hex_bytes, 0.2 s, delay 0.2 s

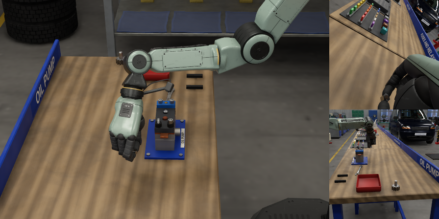R -104 968 1218, 1 100 0, -30 0 -95, 1, tips 22 41 128, 24 70 131, 8 53 80, -14 50 71. Base. Camera 1859, -1 56 83, 100 2 0

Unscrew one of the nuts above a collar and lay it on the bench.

7FA7FA914800800800FFF800800800800800800800800800800800800800800800
